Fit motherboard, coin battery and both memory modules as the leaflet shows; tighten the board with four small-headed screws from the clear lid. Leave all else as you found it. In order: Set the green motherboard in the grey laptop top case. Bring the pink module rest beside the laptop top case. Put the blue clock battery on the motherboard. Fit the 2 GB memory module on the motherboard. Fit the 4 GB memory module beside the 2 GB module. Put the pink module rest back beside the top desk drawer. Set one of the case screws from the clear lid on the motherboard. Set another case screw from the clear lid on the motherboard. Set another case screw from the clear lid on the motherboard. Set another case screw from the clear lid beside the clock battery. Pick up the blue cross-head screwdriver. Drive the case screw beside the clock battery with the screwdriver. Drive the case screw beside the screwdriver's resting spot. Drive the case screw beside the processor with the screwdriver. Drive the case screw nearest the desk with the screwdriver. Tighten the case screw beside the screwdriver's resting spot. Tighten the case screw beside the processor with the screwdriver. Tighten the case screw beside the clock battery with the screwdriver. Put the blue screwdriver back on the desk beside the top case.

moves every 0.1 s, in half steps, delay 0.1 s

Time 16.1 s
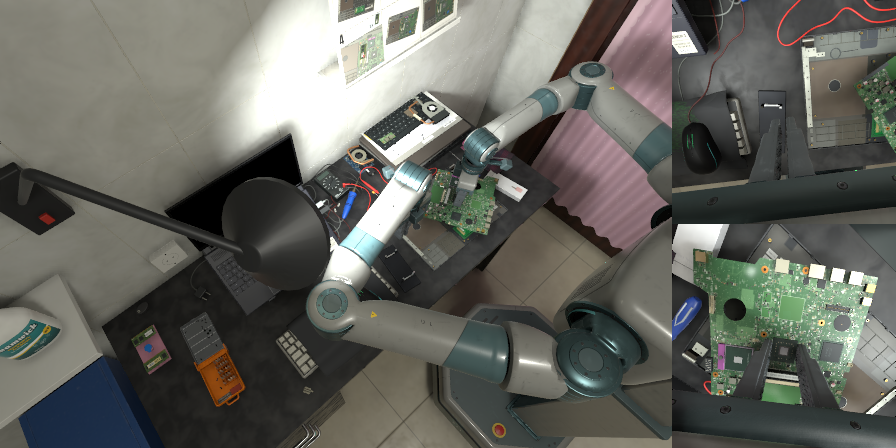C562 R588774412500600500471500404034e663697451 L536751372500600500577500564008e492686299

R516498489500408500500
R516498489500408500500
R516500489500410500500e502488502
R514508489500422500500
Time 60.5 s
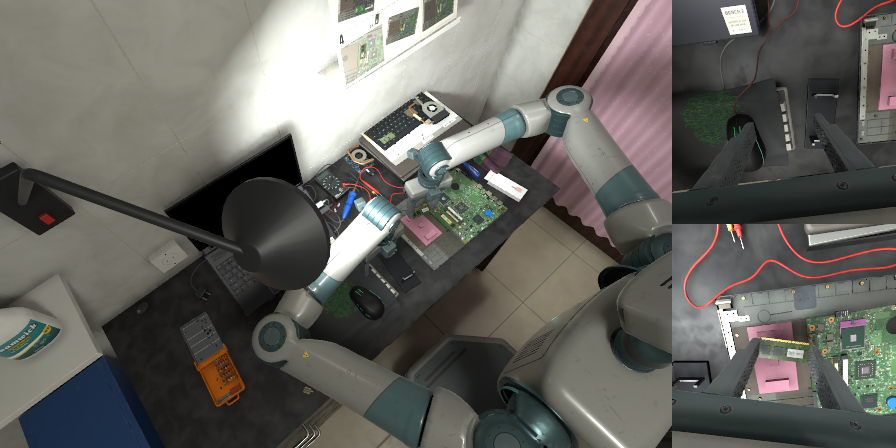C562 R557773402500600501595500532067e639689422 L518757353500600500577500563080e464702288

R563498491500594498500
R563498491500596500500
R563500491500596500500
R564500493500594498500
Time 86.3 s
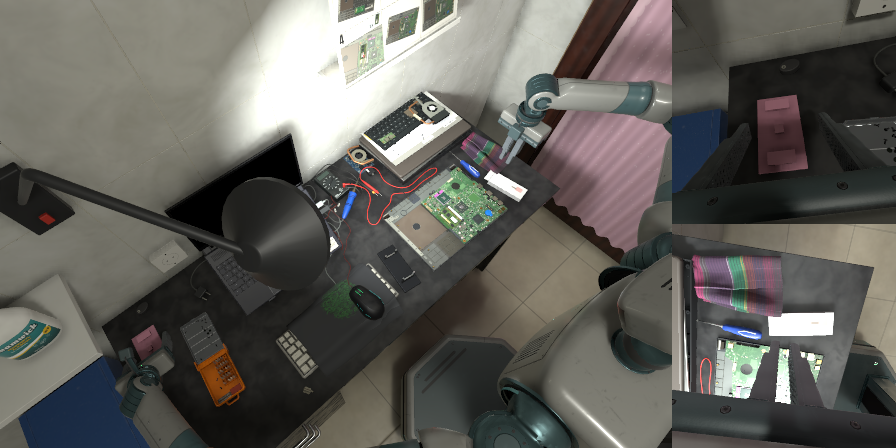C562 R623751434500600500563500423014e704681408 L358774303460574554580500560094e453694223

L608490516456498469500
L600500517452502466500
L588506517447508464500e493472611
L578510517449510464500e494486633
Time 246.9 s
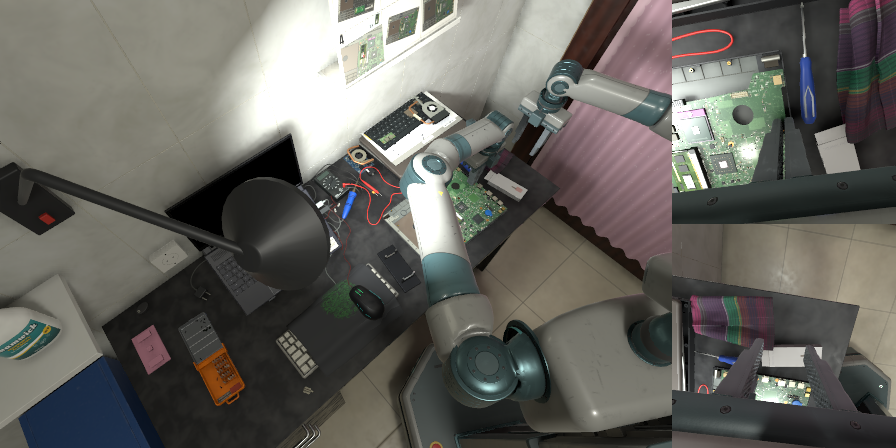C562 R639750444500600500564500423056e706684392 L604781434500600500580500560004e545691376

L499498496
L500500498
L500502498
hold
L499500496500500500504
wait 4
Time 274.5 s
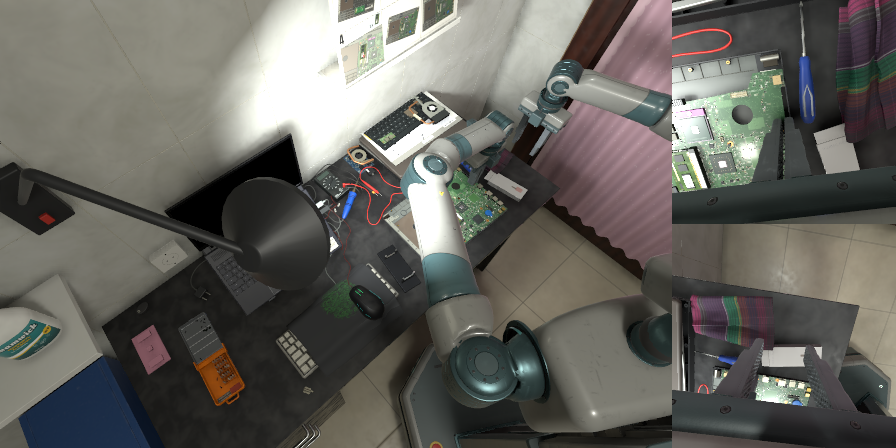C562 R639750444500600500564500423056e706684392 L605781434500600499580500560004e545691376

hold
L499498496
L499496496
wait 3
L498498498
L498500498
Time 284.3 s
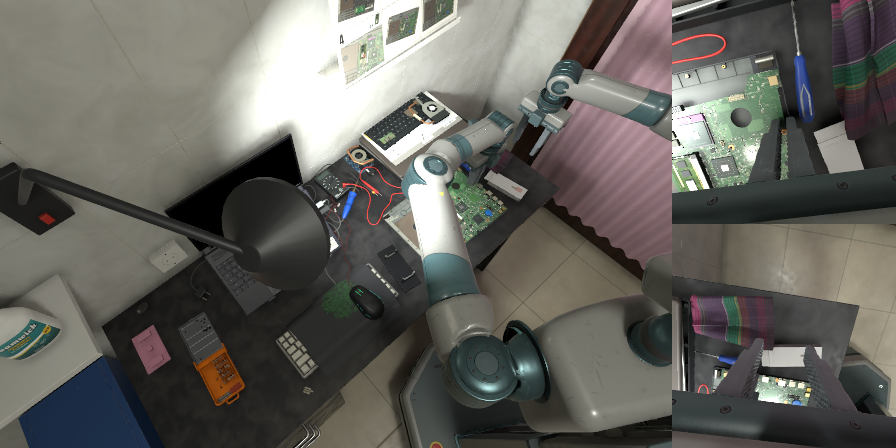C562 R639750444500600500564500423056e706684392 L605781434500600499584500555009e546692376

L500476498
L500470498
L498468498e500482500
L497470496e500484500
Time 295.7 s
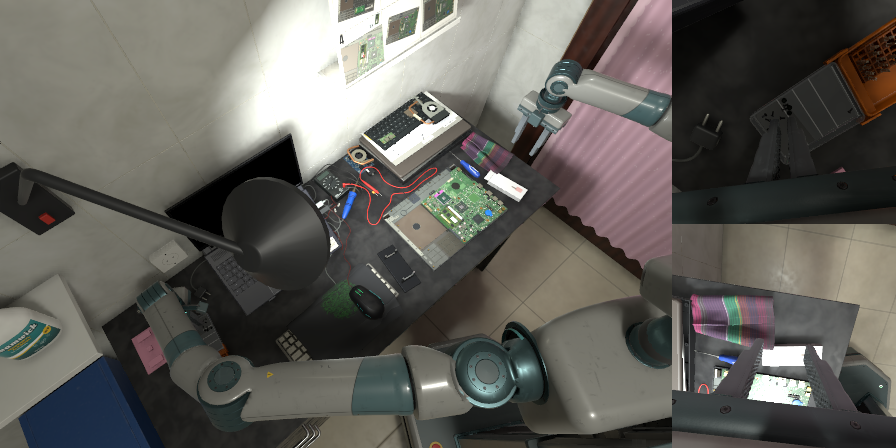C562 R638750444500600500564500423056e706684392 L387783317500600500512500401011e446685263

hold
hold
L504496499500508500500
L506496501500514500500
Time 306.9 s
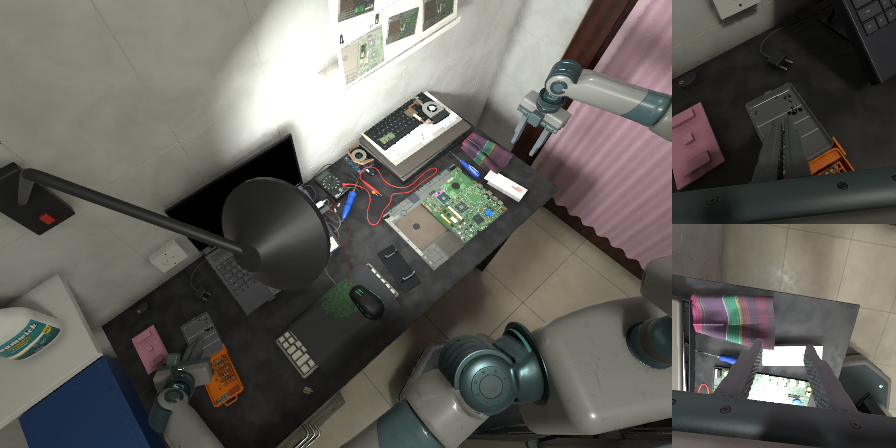C562 R638750444500600500564500423056e706684392 L391776307488571570599500517004e467710212

L594428490
L606426492500502500500e545460431
L614434501498508498500
L620448512498516498500
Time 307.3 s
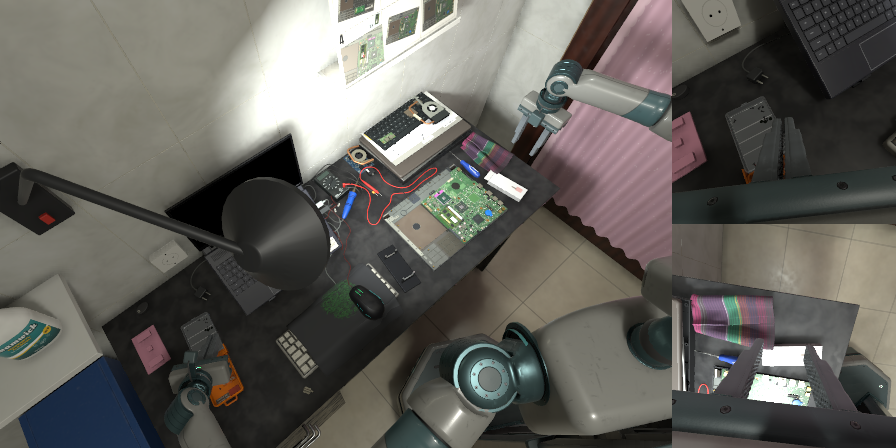C562 R638750444500600500564500423056e706684392 L408764305488571569599501517004e474702200

L625466529496524499500
R500498498 L627480543494532499500
R497498494498500502500 L631488553493538497500e484480513
R490500490497500505495 L631490557493540497500e476490524
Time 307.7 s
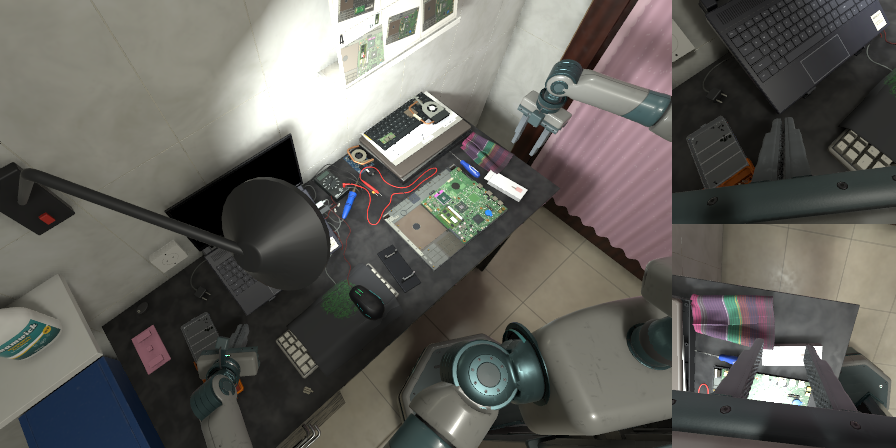C562 R638750444500600500564500423056e706684392 L430758311498573568600501502004e477695194

R479502481495500507500 L633492556495540497500e473492529
R469504473491500510497 L633490556497540496500e469494534
R462506466490500512500 L633490554499540496500e468496536
R459506464488500514496 L631490555499540496500e463498543
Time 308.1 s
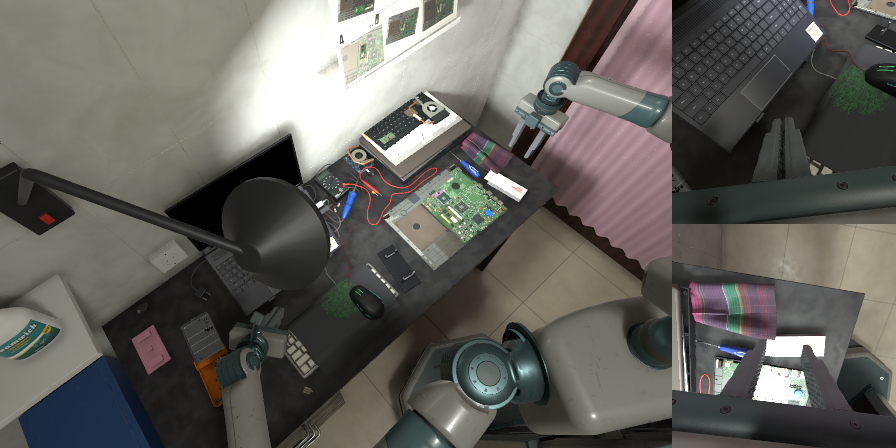C562 R634751441495600496564500423048e705685392 L453757321515575564598499478004e473693198

R457506463489500516500 L631490555501540496500e459500554
R457504463489500516497 L631488555503540495500e456502562
R457504463488500514500 L631486555505540495500
R457504463488500514496 L631486555507540495500
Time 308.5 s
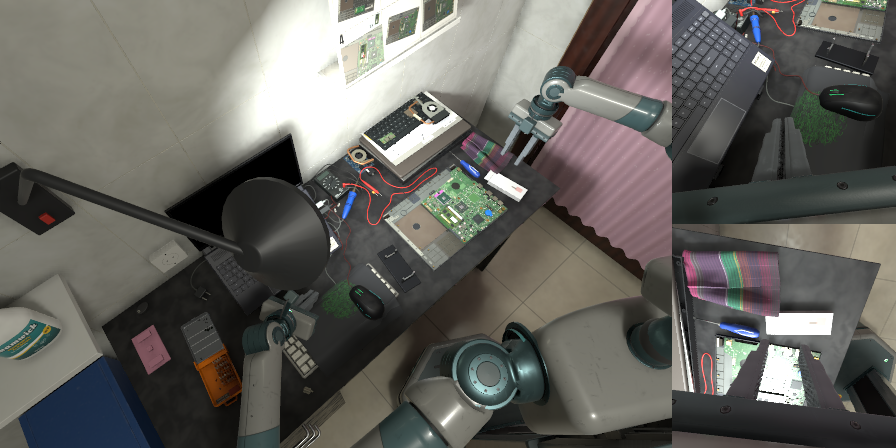C562 R626752434486598489564500423041e705688392 L477755332532574559589497455004e466693207

R455504463489500516500 L631488555509538494500e451496583
R457506463489500516496 L633488554511538492500e452500587
R457504465488500514500 L631486555513536492500
R457502465488500514497 L629486555513534492500
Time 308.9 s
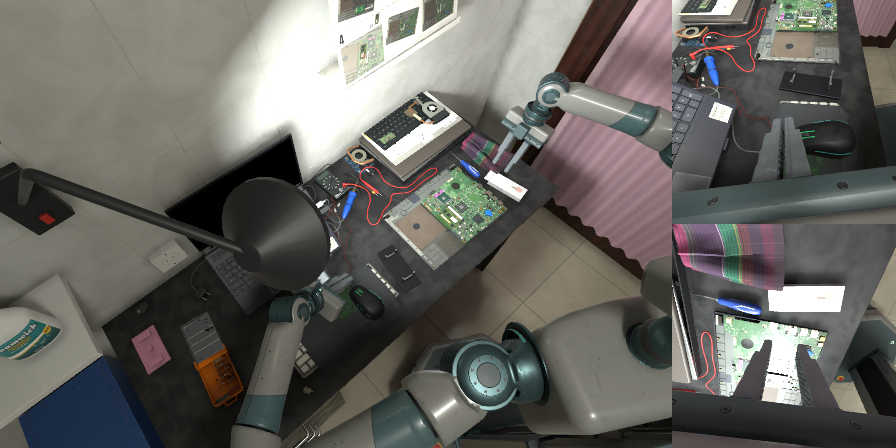C562 R618753428478596482564501423033e704692392 L500754342548570553576497435004e458692221

R457504465486500515500 L624488560513528494500
R459504464487500517496 L619490565510520496500
R457504465489500516500 L614492572506510497500
R457504463489500516497 L611496576
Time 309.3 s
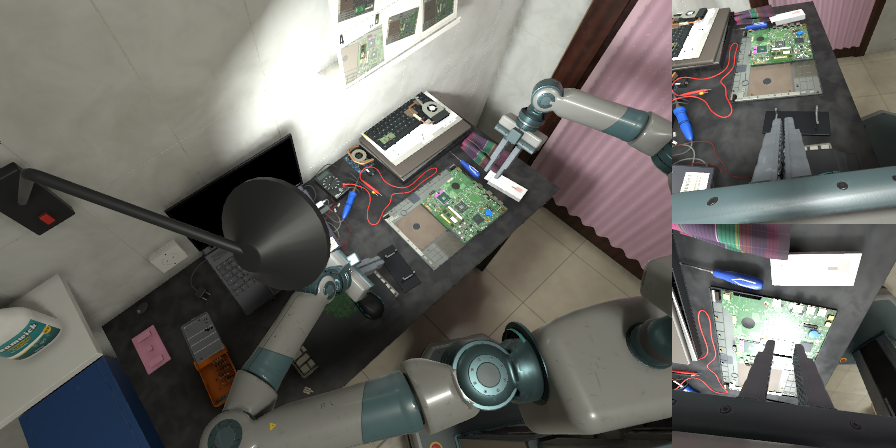C562 R610754422469592475564500423026e702696392 L522752353558565548564500423004e450688242

R457504463488500514500 L609496579
R457502463488500514496e486522500 L607496579502500500500e496474677
R457502463488500514500e489524498 L607494579
R459502462489500516494e489526498 L607494579
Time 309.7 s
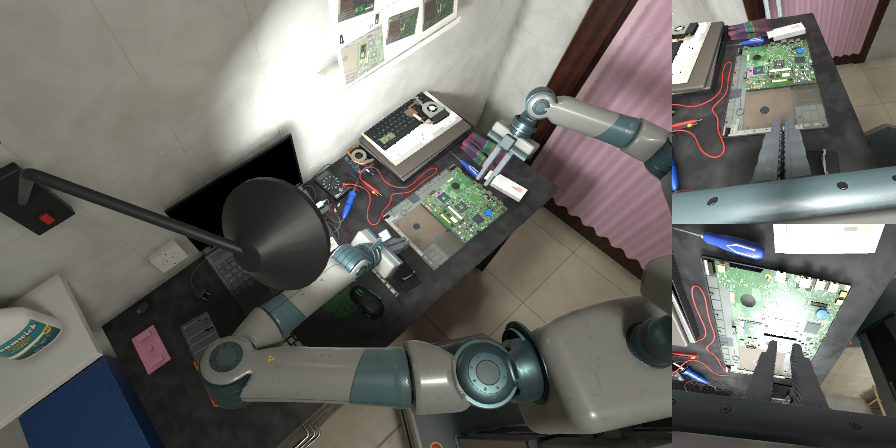C562 R601755416461587468564500423019e700701392 L541752368559565548563499423004e446684272

R459504462489500516500e487528498 L609496579
R459502464488500514500 L609496581
R457502465490500514500 L607496581
R460500466492500512500 L604496584
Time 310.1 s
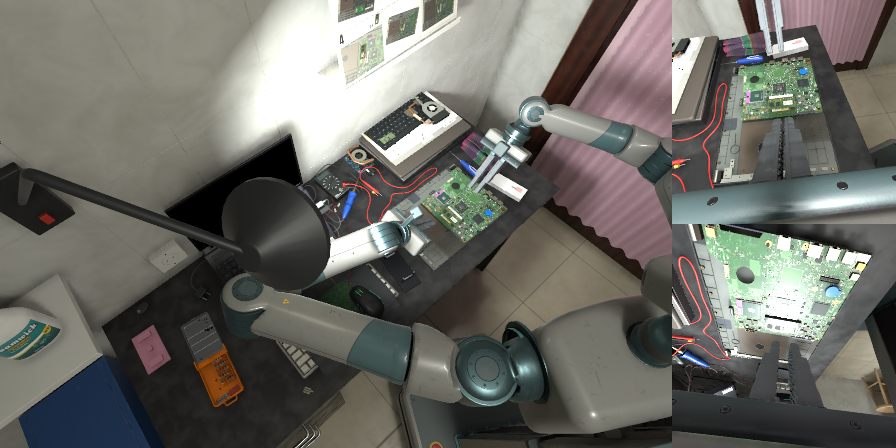C562 R594756409454580462564500423013e699705392 L560752382559565548563500422004e451683302

R462498466493500507500 L601496580
R464498466 L596496575
R469498471498500502500 L577496558e556514590
R476498478 L554496541
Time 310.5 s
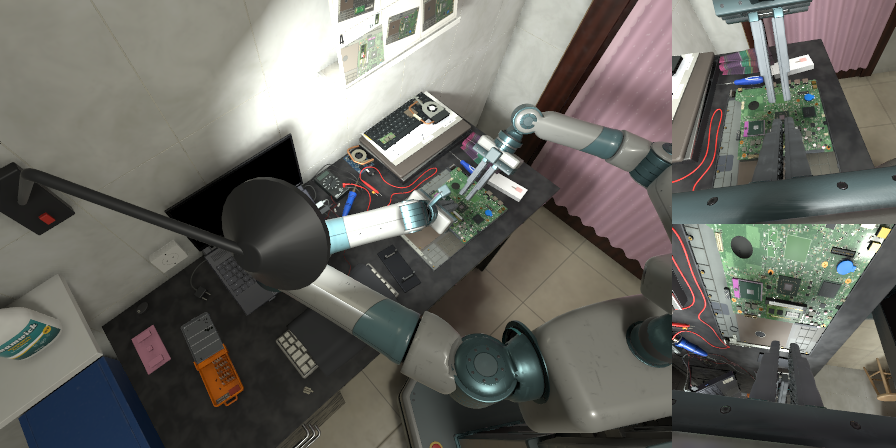C562 R586756404451577459564500423013e696709391 L578752396560565548563499422004e462688326

R487498486 L528496522
hold
hold
hold
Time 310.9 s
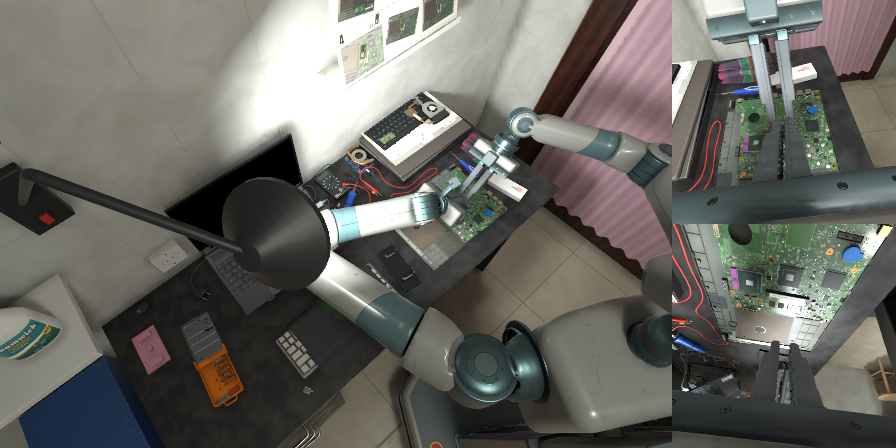C562 R584756401450577459564500423013e694710392 L583751400559564548563500423004e468689334

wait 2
R502498500 L500500498
R504498501
L500500498
hold
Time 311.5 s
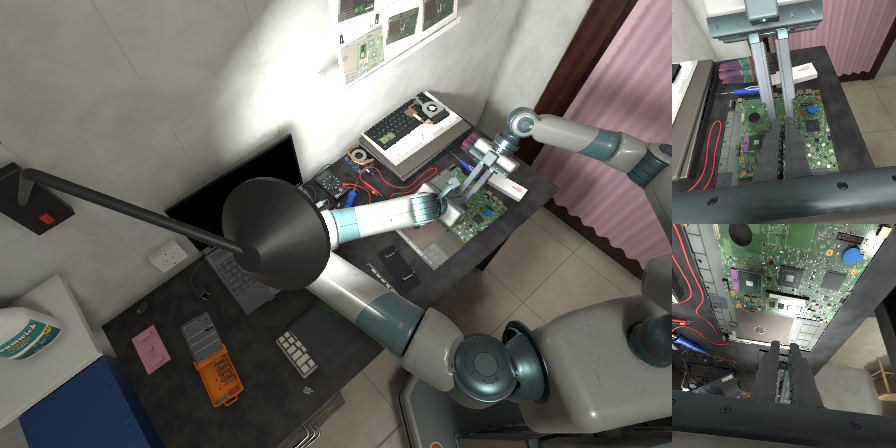C562 R584756402450577459564500423013e694710392 L583751400559564549563500423004e468689334

hold
R501498496
hold
R499496494500502500500
R499496492
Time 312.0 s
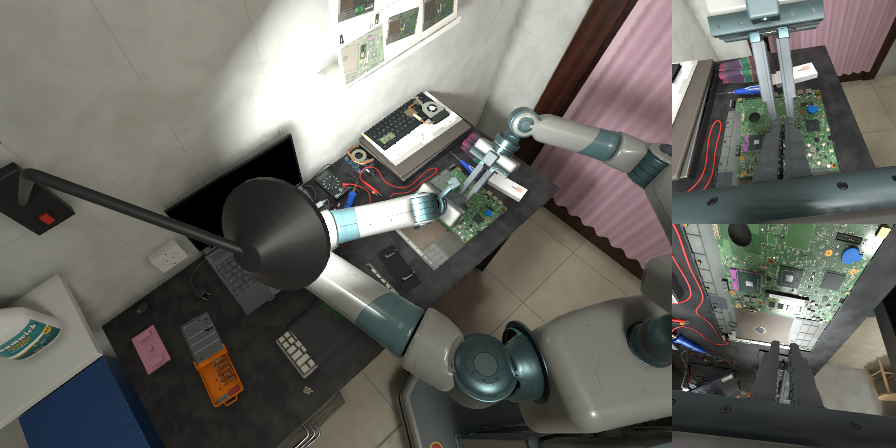C562 R584756402450577459564500423013e694710391 L583752400559564549564500423004e468689334

R499494492
R499496494
hold
hold
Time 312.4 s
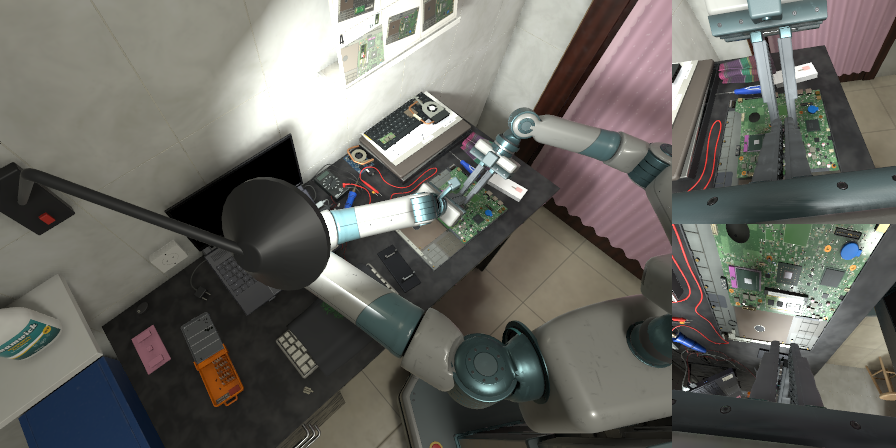C562 R584756401450577460563500422013e695710391 L583752400559564549564500423004e468689334

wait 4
R500498500
hold
hold
hold
R502498498500500500497
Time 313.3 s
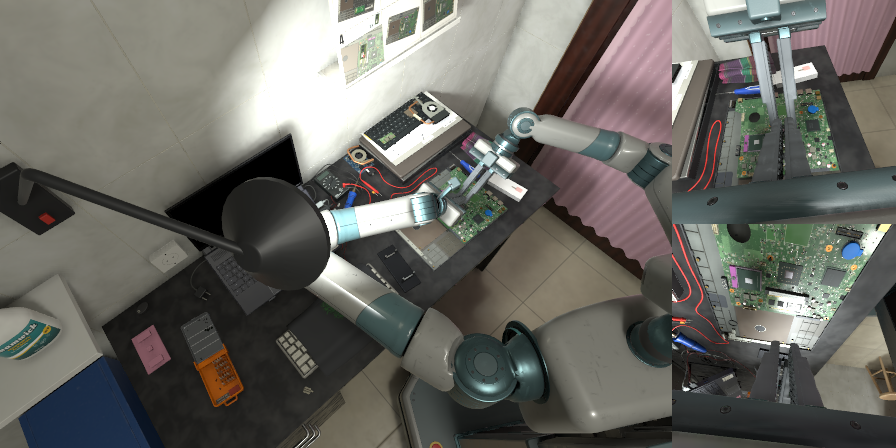C562 R584756401450577460563500422013e694710392 L583752400559564549564500423004e468689334

hold
R502498498500500500497
hold
R502498500500500500497
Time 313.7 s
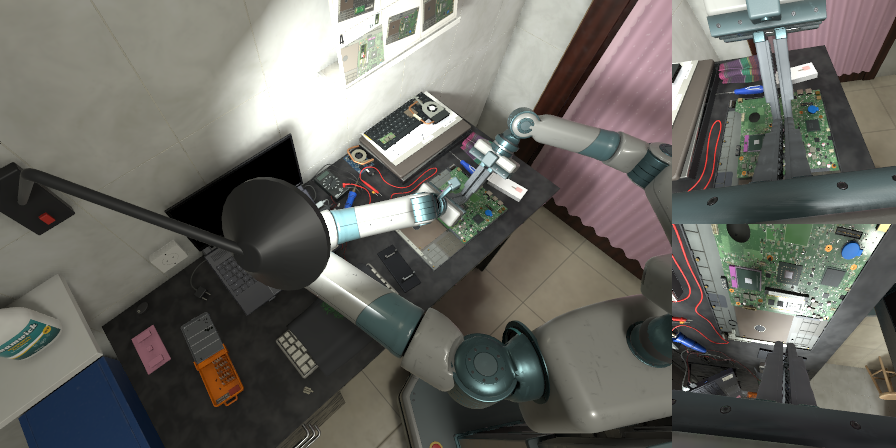C562 R584756401450577459563500422004e694710392 L583752400559564549564500423004e468689334

hold
hold
hold
hold
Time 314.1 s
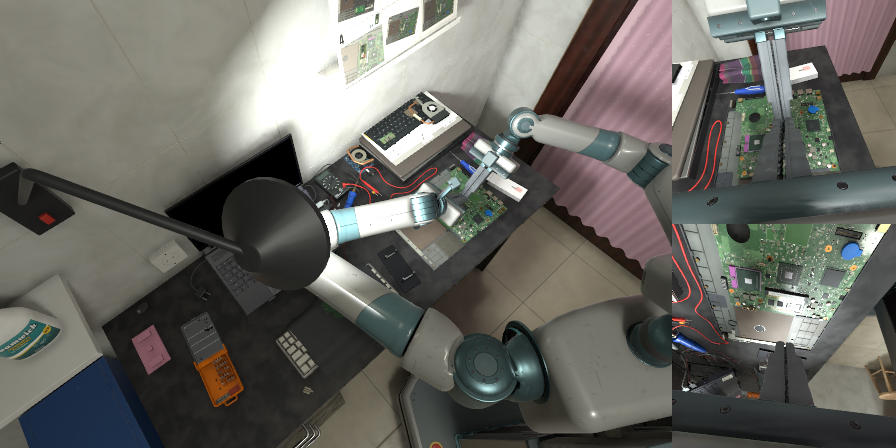C562 R584756401450577459563500423001e694710392 L583751400559564549564500423004e468689334

R500498498500500500507
hold
hold
L502498498
L502498498500500500509
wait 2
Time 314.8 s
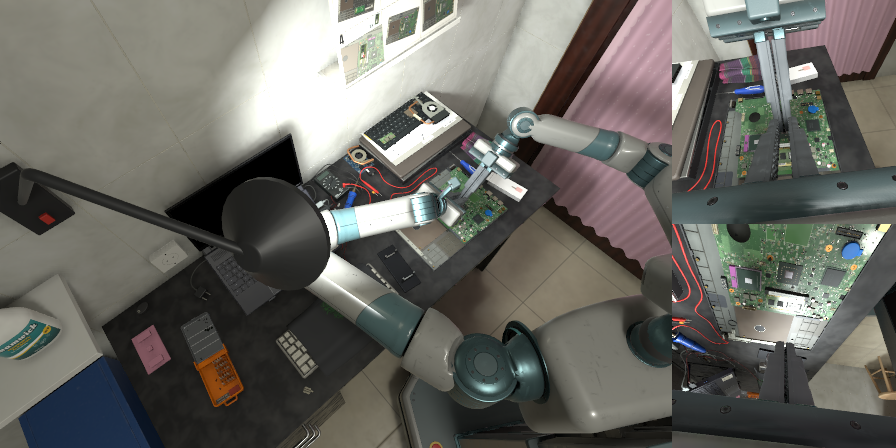C562 R584756401450577459563500423002e694710392 L583752400559564549564500423013e468689333

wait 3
R502500500495500507500
R502500500487500517500
R502504498478500526500
R502504498475500533500
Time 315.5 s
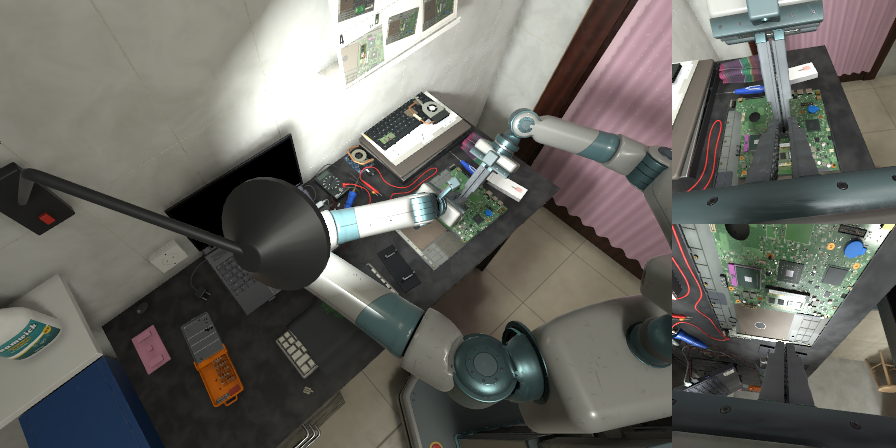C562 R584756401446571456563500423002e695712391 L583751400559564549564500423013e468689333

R499504496472500535500
R497500494472500537500e500566474
R495500493470500538500
R495498493472502537500
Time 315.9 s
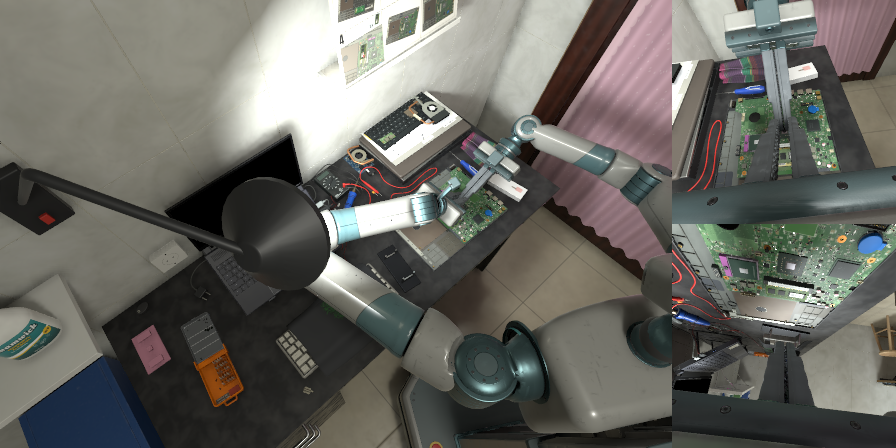C562 R583757401433550445564500423002e696724386 L583752400559564549564500423013e468689333

R495498495475502531500
R497496494482500523500
R497496496488500514500
R499498496
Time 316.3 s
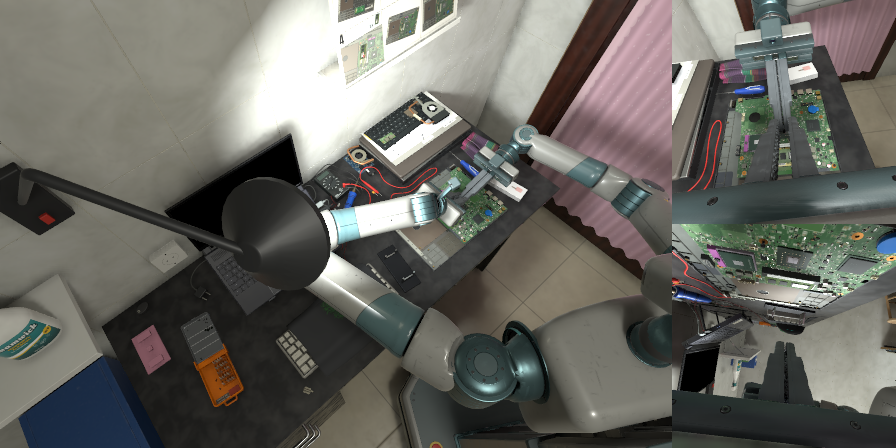C562 R582757400426528439563500423002e694734382 L583751400559564549564500423013e468689333

hold
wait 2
R501498496
hold
hold
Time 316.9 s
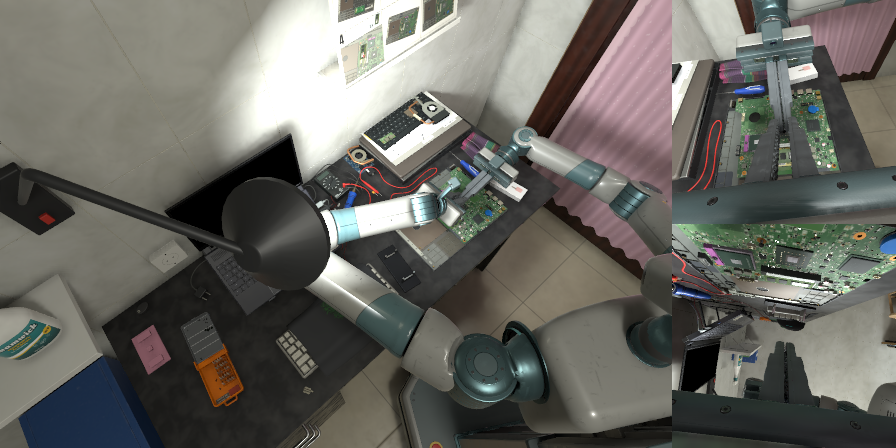C562 R582757400425526439563500422002e694735381 L583752400559564549564500423013e468689333

hold
hold
R500500500
hold
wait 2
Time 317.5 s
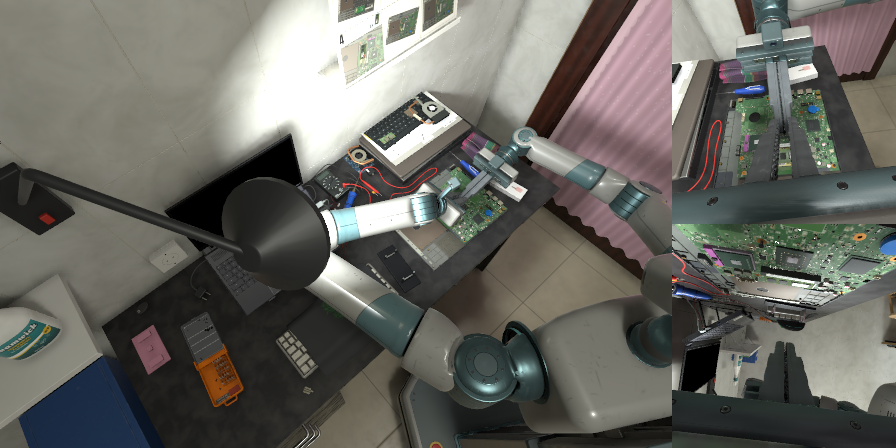C562 R582757400425526439563500422002e694735381 L583752400559564549564500423013e468689333

R502496498
hold
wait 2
L502498498500500500496
hold
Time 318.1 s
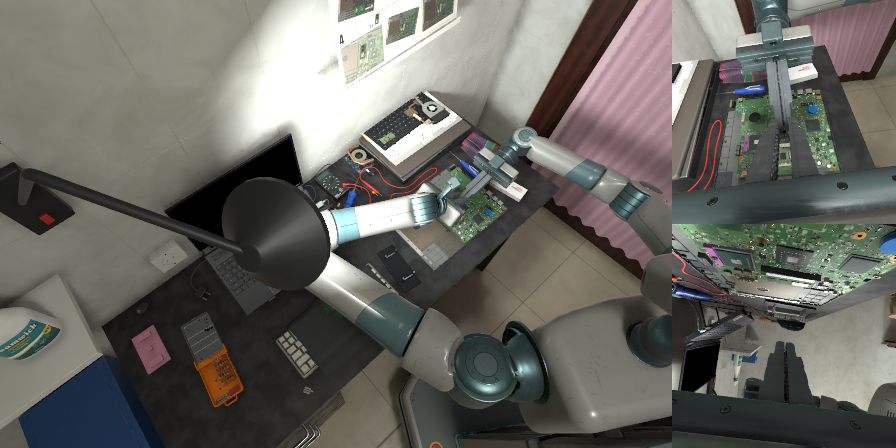C562 R582757400425526439563500422002e694735381 L583752400559564549564500423013e468689333

L502498498500500500497
hold
hold
hold
R500498498500500500512 L502498498500502500497
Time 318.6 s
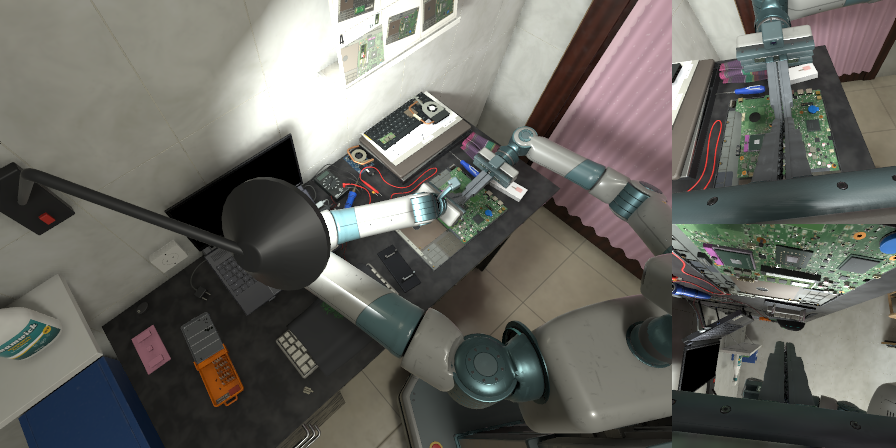C562 R582757400425526439563500423002e694735381 L583751400559564549564500423004e468689333

hold
hold
R502498498 L502500498500500500505
hold
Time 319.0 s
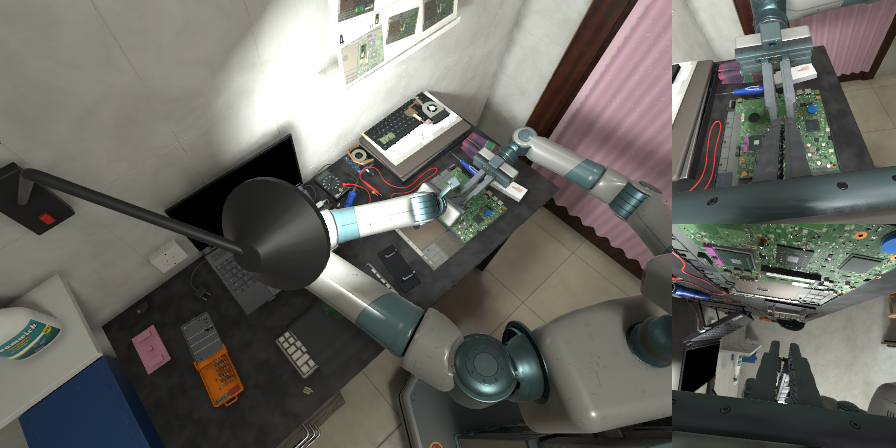C562 R582757400425526439563500423014e694735381 L583752400560564548563500422004e468689334

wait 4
R504500499
R506504501500500502507
R511506506
R516504509500500500528 L500498500500498500500
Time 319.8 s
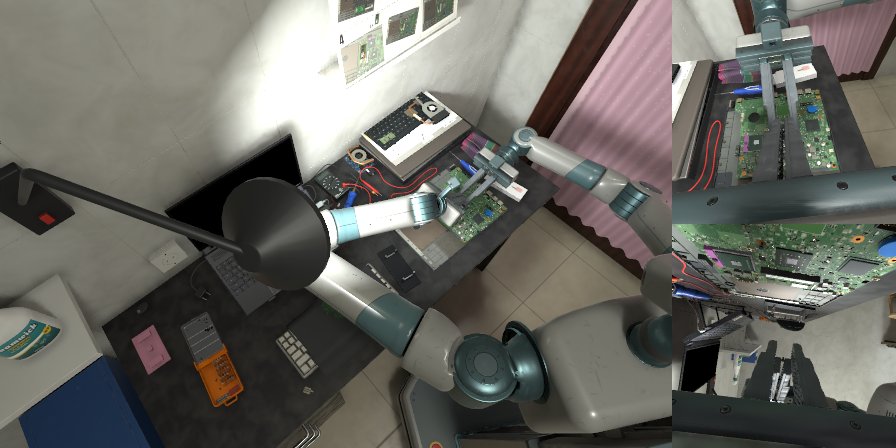C562 R583757400425526439563500423021e694735381 L583752400560564548563500422004e468689334

R520500513 L500498500494494499500
R521494515500500500508 L502498498486488498500
R516492511 L502500498469476497500
R512492508 L502502500455462496500
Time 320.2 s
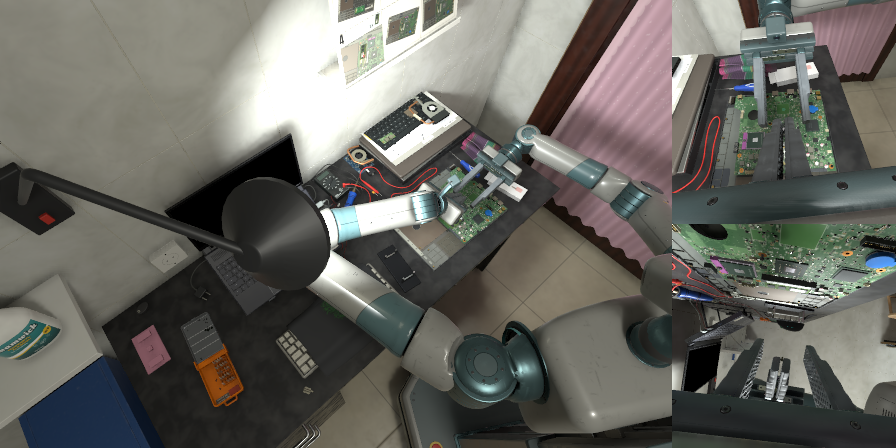C562 R586757403425526439563500422056e694735381 L583752400558566547567495426004e468689334

L500502500444450495500e538470546
L500502500438442496500
L500502498439436498500
L500502498441432502500
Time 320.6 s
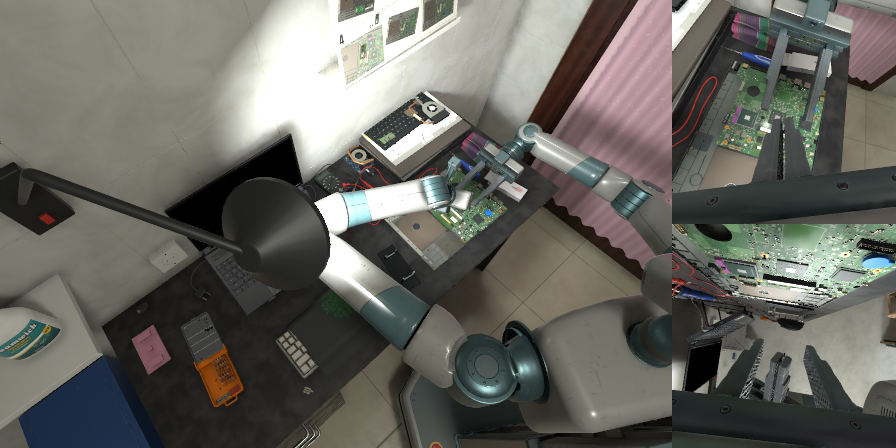C562 R587757404425526439563500423056e695735381 L583752401547580538585471456004e473684341

L500502498446430503500e556468553
L500500498448428507500
L498498498451426508500
L497498496455424512500
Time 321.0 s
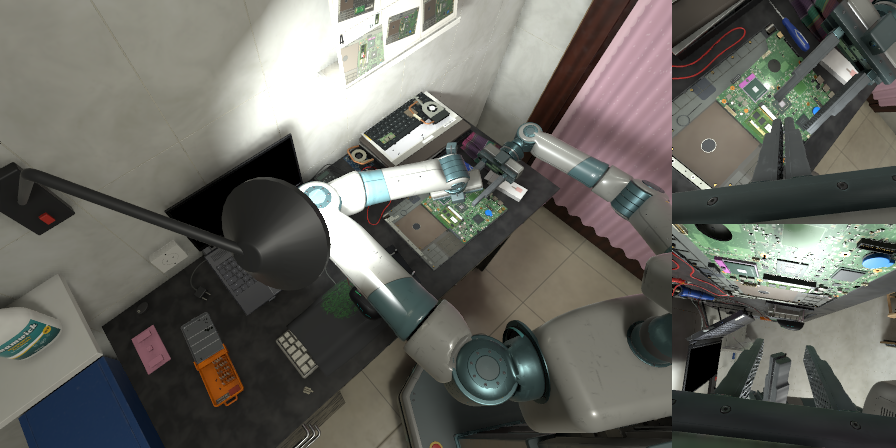C562 R587757404425526439563500423056e694734381 L583753401531592526594466508004e483679350

L498498498460422515500
R502498498 L499498496463422519500e571476547
L498498498467424520500
L498496498471428521500e567474537
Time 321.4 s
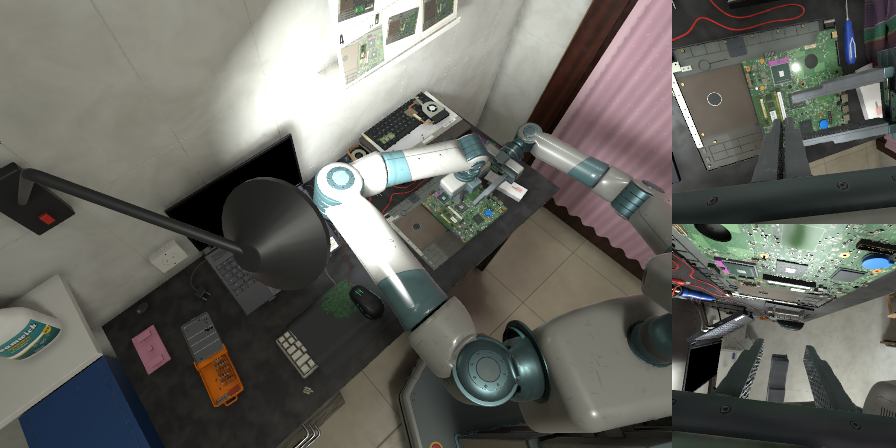C562 R587757403425526439563500423056e695734381 L582753400513599511580483558004e495674359

L497496496479442518500
L500496498488458514500
L500498498495478507500
hold
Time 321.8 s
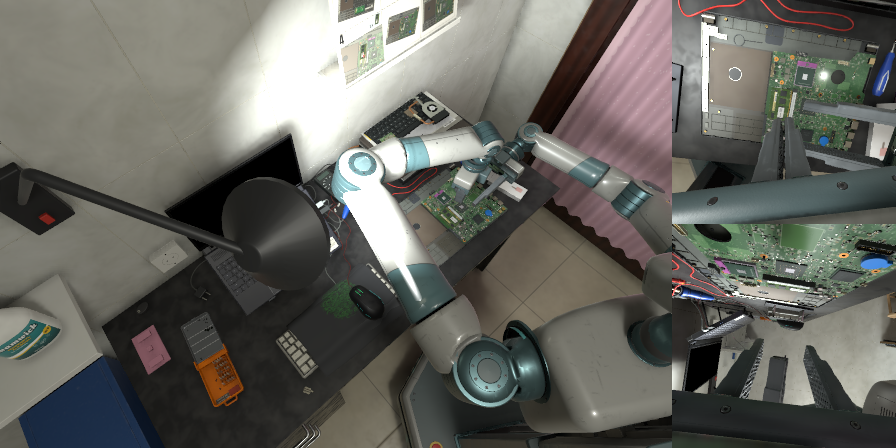C562 R587757404425526439563500423056e695734381 L582753400500600501556499583004e505670364

L498498498500498500500
hold
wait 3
R497498496
hold
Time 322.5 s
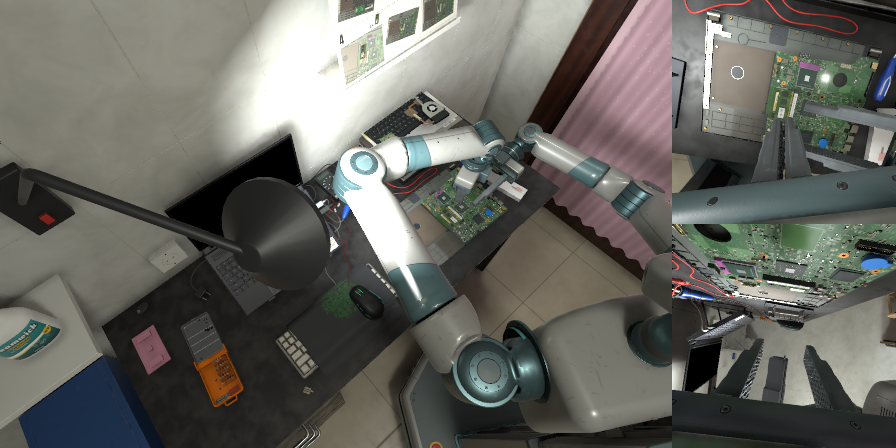C562 R587757404425526439563500423056e695735381 L582753400500600501554500584004e506670365

hold
hold
R509494507e499488508
R523490516
R542484533503500495500
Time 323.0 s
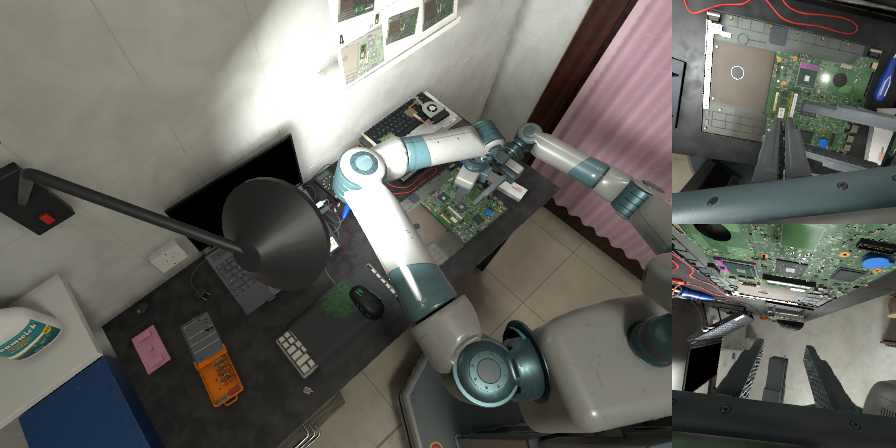C562 R587757404425526439563500423056e695734381 L582753400500600501554500584004e506670365

R558482545509500490500 L502498498
R568484551517500481500 L504500497
R570488553525500469500 L508504501
R568492551534500460500 L523514506
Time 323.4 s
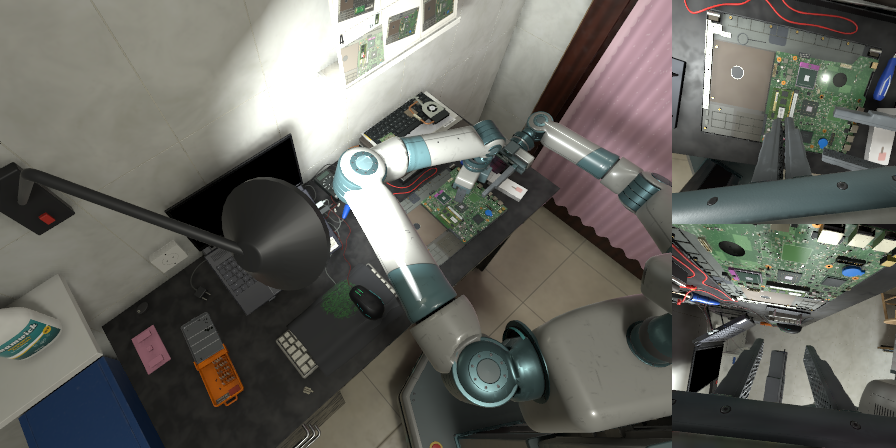C562 R597755411427532440563500422056e698728384 L582753400500600501554500584004e506670365

R568494551539500453500e525408528 L541524513
R570496551540500450500e521406527 L562538520
R572496555540500450500 L575546526500500500500
R572494555540500450500 L582552529
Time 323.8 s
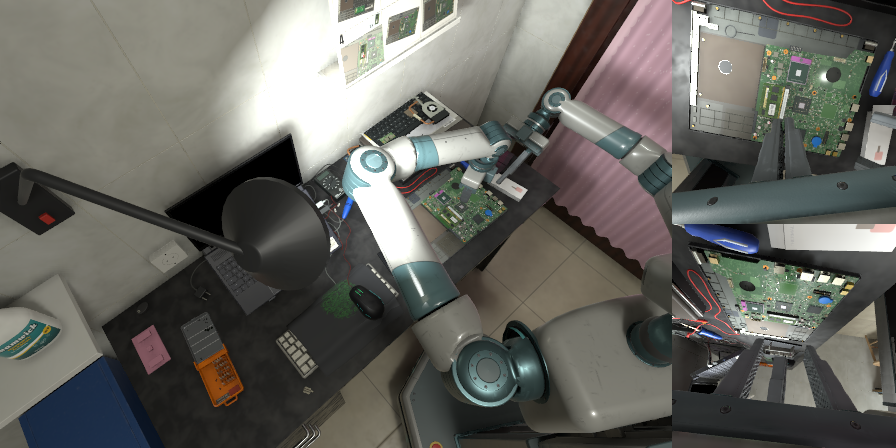C562 R609754421439562451563500422056e704713388 L589757403500600500554500584004e513673368

R572492555540498450500 L580554527e586538528
R572490555542498448500 L565554521
R572488555542500448500 L545552515
R572486555540500450500e495434509 L524540508
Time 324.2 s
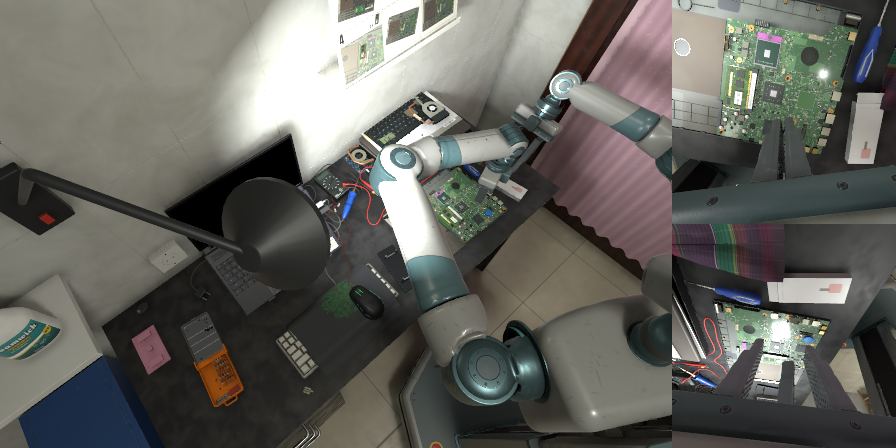C562 R622753431463588470564500423056e707699390 L603767408499600499554501584004e528680374

R568486553539500453500e490438510 L508530501
R561486546533500458500
R549488536528500465500
R530490523519500479500 L500500498
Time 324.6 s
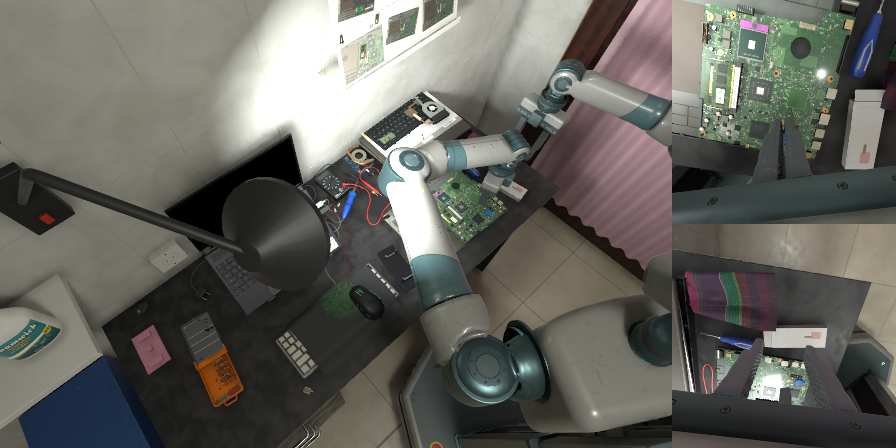C562 R635751441490599492563500423056e707688392 L606773409500600500554500584004e531684374

hold
hold
hold
hold
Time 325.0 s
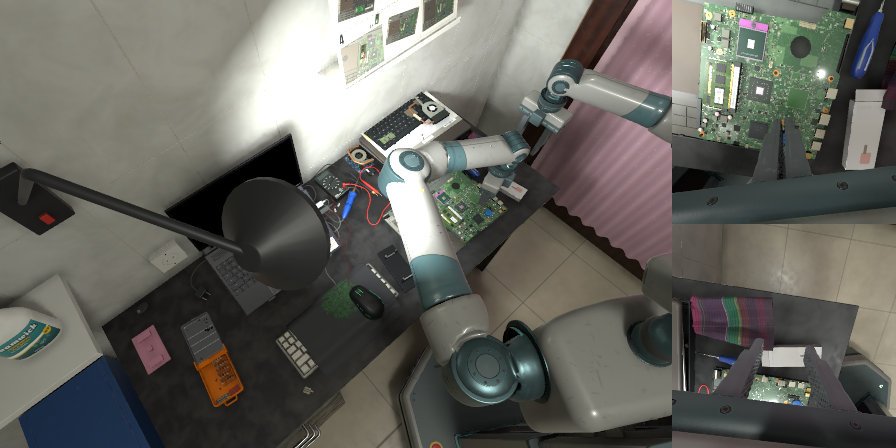C562 R639750444500600500563500423056e706686392 L606774409500600500554500584004e532684374

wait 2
R497498496 L498496498
L495496497
hold
R497498496
hold
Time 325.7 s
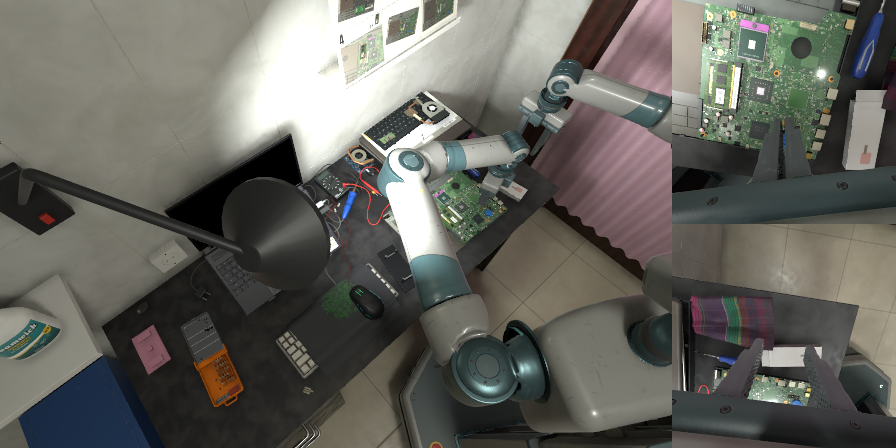C562 R639750444500600500563500423056e706686392 L606773409500600500554500584004e531684374

hold
hold
L500506498
L500514498
L502524498
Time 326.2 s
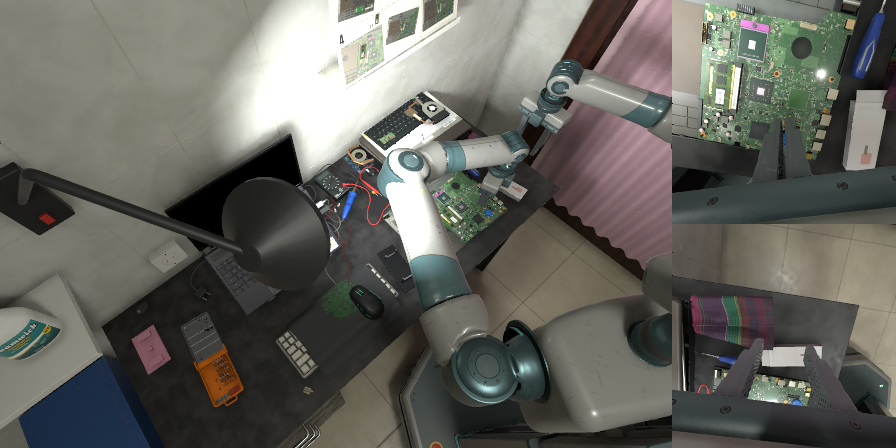C562 R639750444500600500563500423056e706686392 L606774409500600500554500584004e531684374

L502528498
L502524498
L500518498
L500512498
